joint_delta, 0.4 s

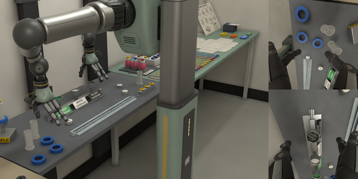R joints 89 26 -114 98 -66 -4 -18, 497 -122 127, 0 1 -100, -100 0 0, 126, tips 0 -75 145, 23 101 131, 0 75 147, -23 102 129. L joints 94 85 -122 128 -67 -17 -50, 315 398 137, 0 0 -100, 100 1 0, 66, tips 0 42 141, 23 -103 129, 0 -41 142, -23 -101 130. Torso joints 796. Base. Camera -738 1305 806, 51 -77 -38, -84 -55 -1

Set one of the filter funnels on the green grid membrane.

R507537490526504502449493t500508500i500502498m500492500r500500500 L500500500501499500501501t500501500i500501500m500500500r500498497 B500500500
